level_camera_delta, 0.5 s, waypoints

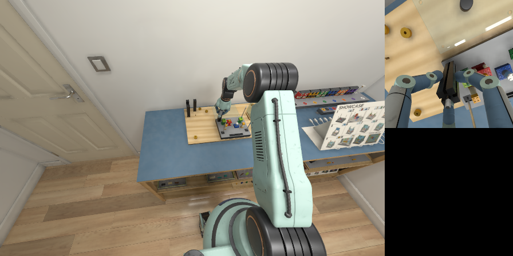R 193 652 615, -2 99 11, 65 10 -75, 21, tips 0 -20 146, 16 10 145, -15 8 145. Base. Head -7 53. Camera 764, 0 80 60, 100 0 0

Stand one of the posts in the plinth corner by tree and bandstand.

R500500500500500500507t500497500i504503500m496502500 B500500500
